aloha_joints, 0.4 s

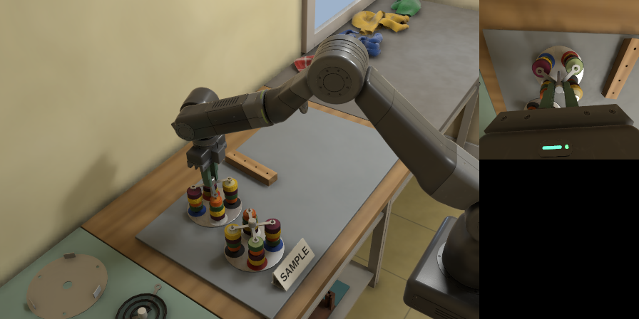R joints -19 57 53 0 70 13, 699 153 114, 0 0 -100, 12 -99 0, 18. Torso joints 449. Base. Camera -3 862 983, 50 -59 -63, -79 -60 -6
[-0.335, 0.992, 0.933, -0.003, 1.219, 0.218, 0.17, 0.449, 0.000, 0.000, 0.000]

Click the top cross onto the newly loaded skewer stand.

[-0.335, 1.003, 0.935, -0.003, 1.206, 0.218, 0.00, 0.449, 0.000, 0.000, 0.000]
